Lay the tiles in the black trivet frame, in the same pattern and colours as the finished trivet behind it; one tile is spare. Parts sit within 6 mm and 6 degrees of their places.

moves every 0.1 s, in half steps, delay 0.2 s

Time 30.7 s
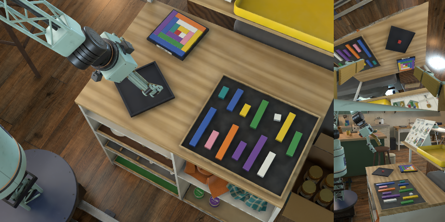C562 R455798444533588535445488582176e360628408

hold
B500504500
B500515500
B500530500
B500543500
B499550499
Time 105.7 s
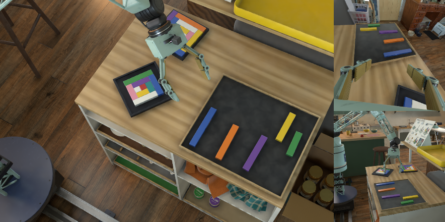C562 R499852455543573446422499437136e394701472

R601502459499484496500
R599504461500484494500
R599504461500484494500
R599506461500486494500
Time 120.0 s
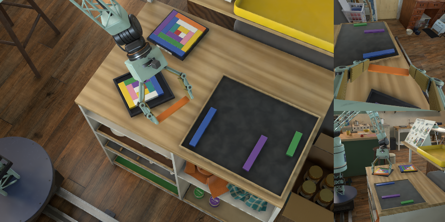C562 R471854437540574446419502442149e386686467

R429518538501518504500
R448516528501514504500
R467512516501510502500
R484508508
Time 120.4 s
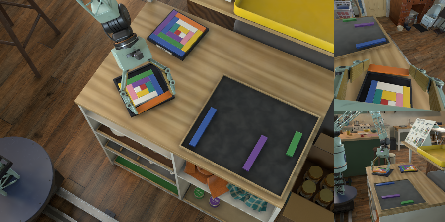C562 R455857446532574441412501453149e383687477

R493504502500502502500
hold
R500500500
R500500500
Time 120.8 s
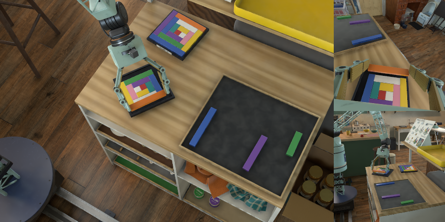C562 R451859448529575440410500456149e383688478

R502512500
R502526499
R502526499
R500516502
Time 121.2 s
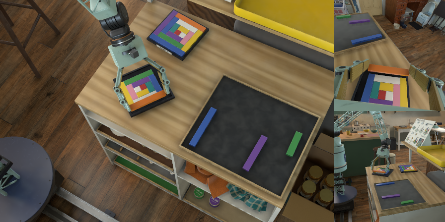C562 R452860448529575440410500456149e385690479

R496508507
R496506509
R497506505
R500510502
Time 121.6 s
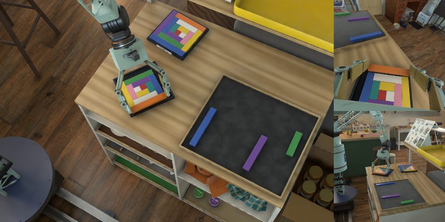C562 R451864449529574440410500456149e385692480

R500510500
R499508498
R499504498
hold
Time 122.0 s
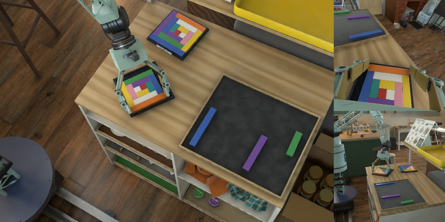C562 R451866449529574440410500456149e386694481

hold
R500502500500500500510
R500502500500500500507
hold
hold
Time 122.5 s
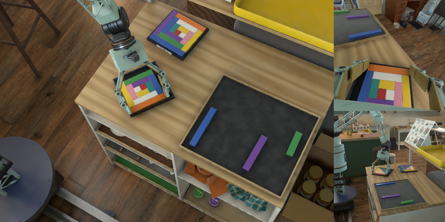C562 R451866449529574440410500456149e386694481

hold
hold
R502490500
R502472499
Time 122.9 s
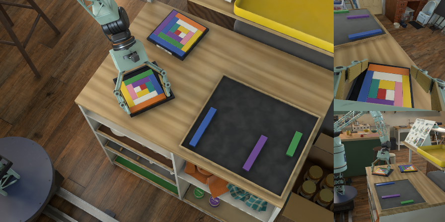C562 R451867449529574440410500456156e386694481

R517458490500498500500
R545452476500494500500
R569460464500490500505
R581468456500488500500
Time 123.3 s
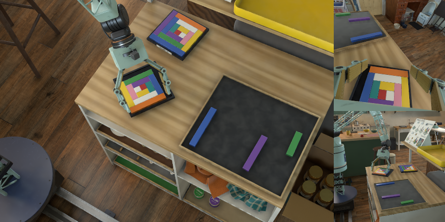C562 R454860447530574440411500455156e385688476

R588478454500486498500
R590486453500484498500
R588492452499482496500
R590494453499482496500
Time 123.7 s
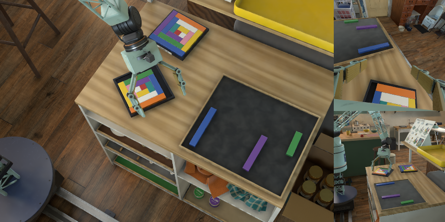C562 R472853438534575444415499447161e389688464

R590496454499484496500
R590498454501484496500
R590502453499482496500
R591502451499482496500
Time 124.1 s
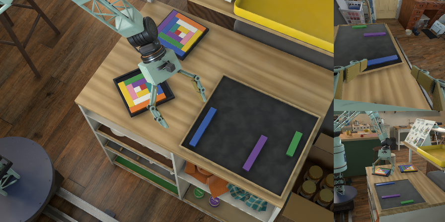C562 R492852427540575447422499438161e394692454

R592504455501482494500
R590504454501482494500
R590508453499482496500
R592510453499482496500
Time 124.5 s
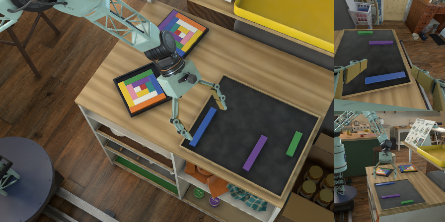C562 R509852418546575452428499430161e399696446

R590512453501482494500
R590512454501482494500
R587514456500484494500
R582516459500484494500
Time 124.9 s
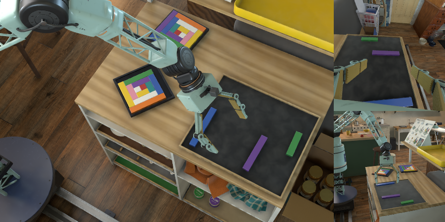C562 R531855406552575458438499421161e406708433

R566514467500486494500
R545510476501490496500
R527506490
R511502497
